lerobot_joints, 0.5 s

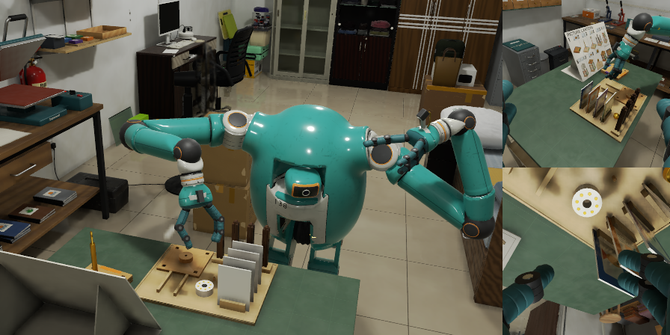R joints 79 76 -49 121 -92 75 108, 472 -176 175, 28 30 -91, -73 69 0, 59, tips 0 -39 146, 12 37 146, -12 37 146. L joints 34 60 62 142 -60 89 -71, 279 247 414, 59 -75 -29, -78 -62 3, 126, tips 0 75 145, 12 -74 147, -12 -74 147. Torso joints 452. Base. Camera 1492 263 873, -88 -27 -40, -31 95 4
{"right_j1.pos": 78.7, "right_j2.pos": 76.2, "right_j3.pos": -48.6, "right_j4.pos": 121.2, "right_j5.pos": -91.6, "right_j6.pos": 74.5, "right_j7.pos": 107.5, "right_grip.pos": 47, "right_thumb_x.pos": 0.0, "right_thumb_y.pos": -38.7, "right_thumb_z.pos": 145.5, "right_index_x.pos": 11.5, "right_index_y.pos": 37.0, "right_index_z.pos": 146.4, "right_middle_x.pos": -11.5, "right_middle_y.pos": 37.3, "right_middle_z.pos": 146.4, "left_j1.pos": 34.3, "left_j2.pos": 59.9, "left_j3.pos": 62.5, "left_j4.pos": 142.0, "left_j5.pos": -60.4, "left_j6.pos": 89.3, "left_j7.pos": -71.4, "left_grip.pos": 100, "left_thumb_x.pos": 0.0, "left_thumb_y.pos": 75.1, "left_thumb_z.pos": 145.4, "left_index_x.pos": 11.5, "left_index_y.pos": -74.1, "left_index_z.pos": 146.5, "left_middle_x.pos": -11.5, "left_middle_y.pos": -74.1, "left_middle_z.pos": 146.5, "t1.pos": 452.4, "forward.pos": 0.0, "left.pos": 0.0, "turn_left.pos": 0.0}

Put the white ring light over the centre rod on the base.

{"right_j1.pos": 75.3, "right_j2.pos": 75.2, "right_j3.pos": -50.1, "right_j4.pos": 121.8, "right_j5.pos": -95.4, "right_j6.pos": 71.7, "right_j7.pos": 107.6, "right_grip.pos": 47, "right_thumb_x.pos": 0.0, "right_thumb_y.pos": -38.9, "right_thumb_z.pos": 145.6, "right_index_x.pos": 11.5, "right_index_y.pos": 37.4, "right_index_z.pos": 146.5, "right_middle_x.pos": -11.5, "right_middle_y.pos": 37.7, "right_middle_z.pos": 146.4, "left_j1.pos": 34.3, "left_j2.pos": 59.9, "left_j3.pos": 62.4, "left_j4.pos": 142.0, "left_j5.pos": -60.5, "left_j6.pos": 89.3, "left_j7.pos": -71.4, "left_grip.pos": 100, "left_thumb_x.pos": 0.0, "left_thumb_y.pos": 75.2, "left_thumb_z.pos": 145.4, "left_index_x.pos": 11.5, "left_index_y.pos": -74.1, "left_index_z.pos": 146.5, "left_middle_x.pos": -11.5, "left_middle_y.pos": -74.1, "left_middle_z.pos": 146.5, "t1.pos": 452.5, "forward.pos": -0.2, "left.pos": -0.2, "turn_left.pos": 0.0}
